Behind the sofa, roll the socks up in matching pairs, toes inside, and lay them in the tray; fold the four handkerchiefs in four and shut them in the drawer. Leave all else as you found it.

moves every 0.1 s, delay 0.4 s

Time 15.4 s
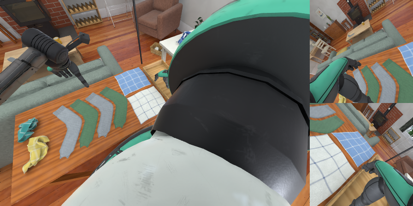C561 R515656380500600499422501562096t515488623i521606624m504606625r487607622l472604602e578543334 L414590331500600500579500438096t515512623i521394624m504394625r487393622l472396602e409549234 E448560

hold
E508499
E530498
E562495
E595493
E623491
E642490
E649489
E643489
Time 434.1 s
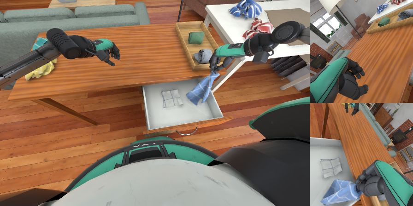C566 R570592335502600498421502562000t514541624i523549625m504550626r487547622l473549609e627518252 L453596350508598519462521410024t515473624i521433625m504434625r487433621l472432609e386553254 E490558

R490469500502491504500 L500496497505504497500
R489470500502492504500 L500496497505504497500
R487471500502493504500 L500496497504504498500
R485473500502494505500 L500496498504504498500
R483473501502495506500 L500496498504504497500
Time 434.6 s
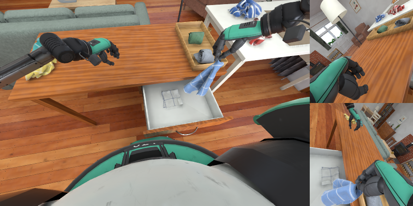C566 R565575336495600502413495548000t514541624i523548625m504550626r487547622l473549609e627517251 L453593349514595527456530415024t515473624i521433625m504434625r487433621l472432609e383552250 E490558

R480474500502496506500 L501496498504503497500
R478473500502497506500 L501496498504503497500
R476474499502496506500 L501496498504503497500
R474475500502496506500 L502496498504503497500
R472476500502496506500 L503497498504503497500
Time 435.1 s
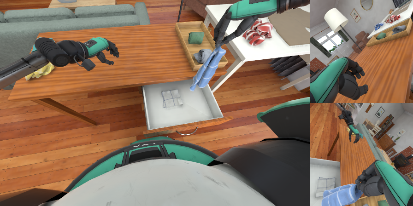C566 R557560336486599505409485538000t513541624i523548625m504550626r487547622l473549609e627520253 L453591348520592533452539421024t515473624i521433625m504434625r487433621l472432609e381551246 E490558

R472478501502496507500 L502497498504503497500
R472479502502496507500 L502497498504503497500
R473481502502496506500 L502496498504503497500
R473483503502497506500 L502497497504503497500
R475486504502497506500 L502497497504503497500
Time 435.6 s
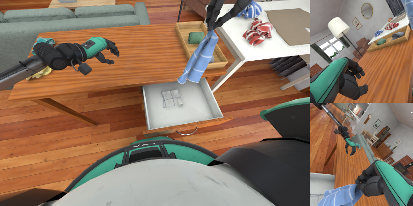C565 R545547336476597507408475532000t513541624i523548625m504550626r487547622l473549609e626529261 L455589348526589538450546427024t515473624i521433625m504434625r487433621l472432609e380550244 E490558

R476488506502499506500 L502497498504503497500
R476490509502501505500 L502497498503502497500
R476491513501502504500 L503497498503502497500
R476491516501502504500 L503498497503502497500
R476491519502503504500 L502498498503502497500
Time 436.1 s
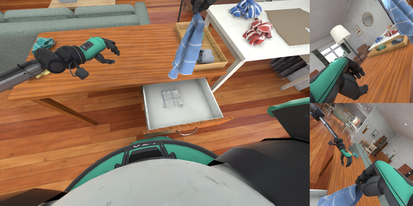C566 R529537338464593509410463524000t513541624i523548625m504550626r487547622l473549609e620539275 L456587346534584544449555434024t515473624i521433625m504434625r487433621l472432609e379549242 E490558

R475492522502503504500 L502498498503502498500
R475493525502503504500e479501523 L503498498503502498500e501507497
R475494527502503504500 L503498497503502497500
R476496528502502504500 L503498497504502497500
R477497526501502503500 L502498498504502497500
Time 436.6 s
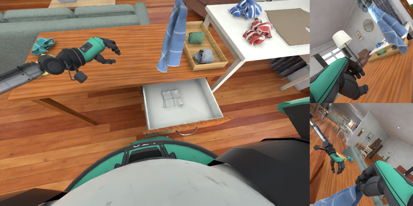C566 R516532346458590512414456527000t513541624i523548625m504550626r487547622l473549609e611544287 L457586345539579547450561439024t515473624i521433625m504434625r487433621l472432609e379548241 E490558

R486499517501502502500
hold
R501500500 L501499499
hold
hold
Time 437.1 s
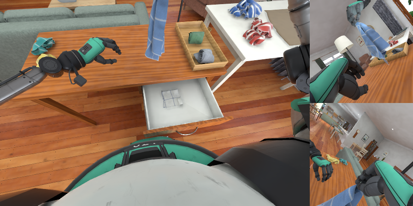C566 R502530359453587515418451529000t513541624i523548625m504550626r487547622l473549609e599545298 L459585344545574550451567445024t515473624i521433625m504434625r487433621l472432609e380555237 E490558

hold
hold
hold
hold
hold
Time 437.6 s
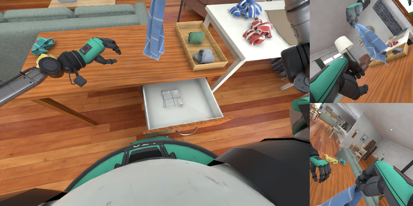C566 R502530360453587516418450529000t513541624i523548625m504550626r487547622l473549609e597545299 L459585344545574550451567445024t515473624i521433625m504434625r487433621l472432609e381556237 E490558

hold
hold
hold
hold
hold
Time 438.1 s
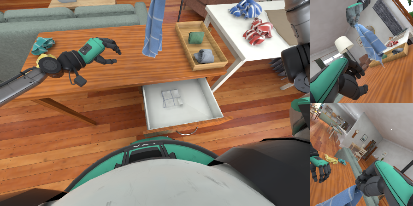C566 R502530360453587516418450529000t513541624i523548625m504550626r487547622l473549609e597545299 L459585344545574550451567445024t515473624i521433625m504434625r487433621l472432609e381556237 E490558

hold
hold
hold
hold
hold
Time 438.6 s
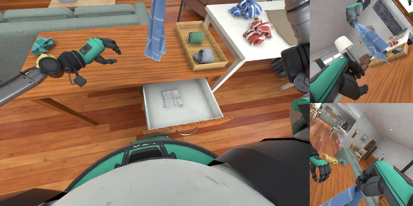C566 R502530360453587516418450529000t513541624i523548625m504550626r487547622l473549609e597545299 L459585344545574550451567445024t515473624i521433625m504434625r487433621l472432609e381556237 E490558

hold
hold
hold
hold
hold
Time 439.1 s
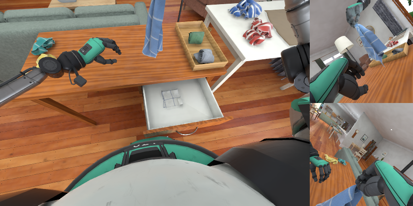C566 R502530360453587516418450529000t513541624i523548625m504550626r487547622l473549609e597545299 L459585344545574550451567445024t515473624i521433625m504434625r487433621l472432609e381556237 E490558

hold
hold
hold
hold
hold
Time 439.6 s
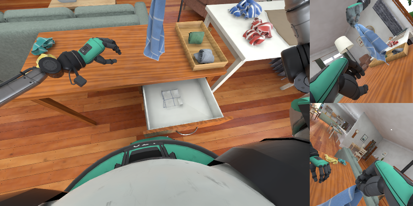C566 R502530360453587516418450529000t513541624i523548625m504550626r487547622l473549609e597545299 L459585344545574550451567445024t515473624i521433625m504434625r487433621l472432609e381556237 E490558

hold
hold
hold
hold
hold
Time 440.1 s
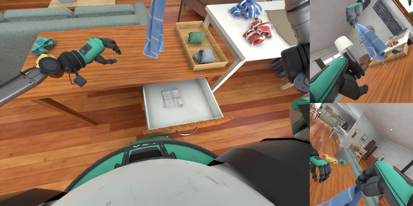C566 R502530360453587516418450529000t513541624i523548625m504550626r487547622l473549609e597545299 L459585344545574550451567445024t515473624i521433625m504434625r487433621l472432609e381556237 E490558

hold
hold
hold
hold
hold
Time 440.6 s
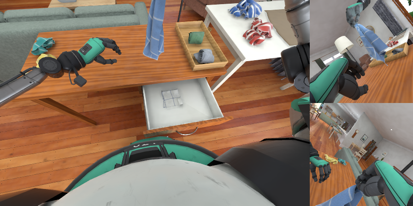C566 R502530360453587516418450529000t513541624i523548625m504550626r487547622l473549609e597545299 L459585344545574550451567445024t515473624i521433625m504434625r487433621l472432609e381556237 E490558

hold
hold
hold
hold
hold
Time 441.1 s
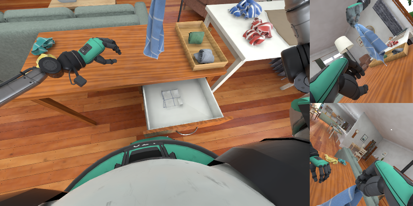C566 R502530360453587516418450529000t513541624i523548625m504550626r487547622l473549609e597545299 L459585344545574550451567445024t515473624i521433625m504434625r487433621l472432609e381556237 E490558

hold
hold
hold
hold
hold
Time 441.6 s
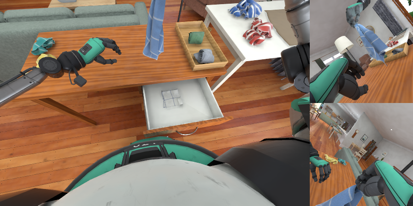C566 R502530360453587516418450529000t513541624i523548625m504550626r487547622l473549609e597545299 L459585344545574550451567445024t515473624i521433625m504434625r487433621l472432609e381556237 E490558

L500499500e502506498
Le504512497
Lt500502500i500498500m500498500r500497500l500497500e504512497
R500499501500503500500 L501500499497497501500t500505500i500495500m500494500r500494500l500494500e499498501
R500499502500507500500 L502499498493494501500t500505500m500495500
R501499502500510500500 L502497498491492500500
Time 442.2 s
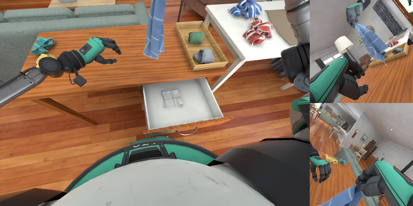C566 R502530360453587516418450529000t513541624i523548625m504550626r487547622l473549609e597545299 L459585344545574550451567445024t515473624i521433625m504434625r487433621l472432609e381557237 E490558

R501499502499511499500 L502497498490490500500
R501499503499511499500 L502498499489489501500
R500499503500512499500 L501497500489489501500
R500500503500512499500 L502497500490490501500
R501500502500512499500 L502497499490490501500
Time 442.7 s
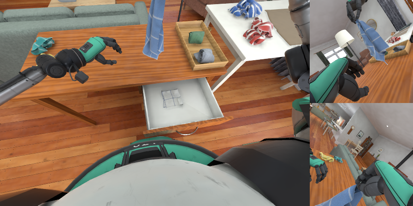C566 R502530361455587521422450538000t513541624i523548625m504550626r487547622l473549609e599544298 L459584343540579546455561434034t515478624i521429625m504428625r487428621l472426609e381557237 E490558

R501500502500512499500 L503497499490489501500
R501499502499512499500e501493500 L503497500489489501500
R500499502499511499500 L503496500489490501500
R500499503500511499500 L503496500489490501500
R500501502500512499500 L503498500489490501500
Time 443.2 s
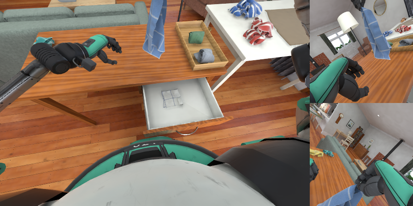C566 R503529363462588529431452555000t514541624i523548625m504550626r487547622l473549609e600542298 L460583343531588536469545416034t515478624i521429625m504428625r487427621l472426609e385564239 E490558

R501500502500512499500 L503497501490490501500
R501499502499511499500 L503497501492490499500
R501499502499510500500 L503497501496490495500
R500500502500508500500 L502497500500491491500
R500500502500508499500 L503497499502491490500
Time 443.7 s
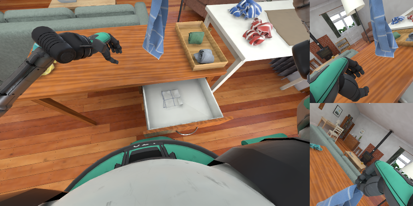C566 R503530365470589535442454567000t514541624i523548625m504550626r487547622l473549609e599540299 L461583343525594525485529406034t515478624i521429625m504428625r487427621l472426609e390567247 E490558

R500500502500508499500 L503497500502490490500
R501500502500508500500 L504496501503490489500
R502500502500508500500 L504497500503490489500
R501499502499508500500 L505496500503490489500
R501499502499508500500 L505496500502490489500
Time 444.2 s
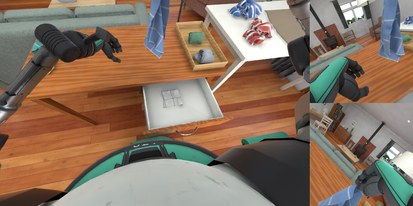C566 R504530366478589539456455578000t514541624i523548625m504550626r487547622l473549609e597539301 L463581343532591525507524403034t515478624i521429625m504428625r487427621l472426609e393570249 E490558

R501499502500508500500 L506496501502490489500
R501500502500508499500 L506496502503490490500
R501500502500508499500 L507496501503491490500
R501499502500508500500 L507496501503490489500
R501499502500508500500 L508495501502490489500
